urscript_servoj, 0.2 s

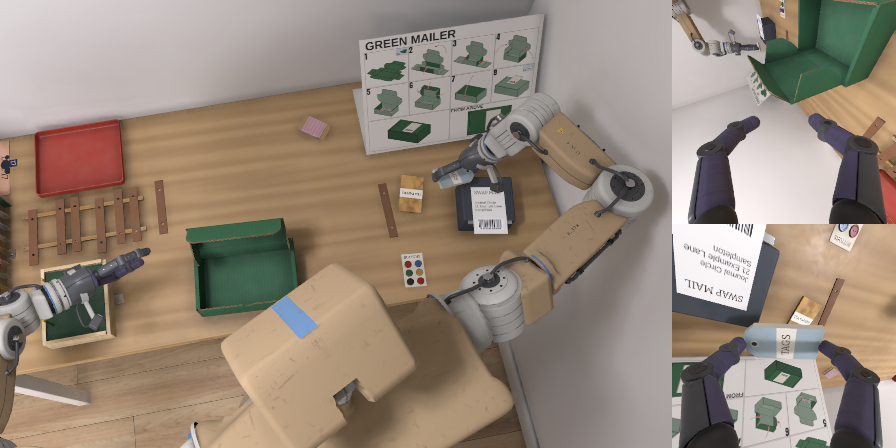R joints 55 84 -59 101 -71 4 26, 342 -481 139, 21 21 -95, 14 96 24, 85, tips 0 -53 146, 0 49 146. L joints 72 59 -83 86 -32 47 38, 447 200 251, 10 -94 -34, 19 35 -92, 57, tips 0 37 146, 0 -36 147. Torso joints 555. Base. Camera -56 43 1438, 30 -17 -94, -48 -88 0
servoj([0.9563, 1.4674, -1.0283, 1.7637, -1.2362, 0.0704, 0.4470]) # right
rq_move(84) # right
set_thumb([0.000, -0.053, 0.146]) # right
set_index([0.000, 0.049, 0.146]) # right
servoj([1.2575, 1.0257, -1.4504, 1.4999, -0.5626, 0.8271, 0.6569]) # left
rq_move(140) # left
set_thumb([0.000, 0.037, 0.146]) # left
set_index([0.000, -0.036, 0.147]) # left
set_torso([0.555])
set_base([0.000, 0.000, 0.0000])

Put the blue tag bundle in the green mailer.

servoj([0.9638, 1.4630, -1.0194, 1.7701, -1.2529, 0.1034, 0.4385]) # right
rq_move(114) # right
set_thumb([0.000, -0.043, 0.146]) # right
set_index([0.000, 0.033, 0.145]) # right
servoj([1.2574, 1.0258, -1.4503, 1.5004, -0.5626, 0.8263, 0.6573]) # left
rq_move(138) # left
set_index([0.000, -0.037, 0.147]) # left
set_base([0.000, 0.000, -0.0002])
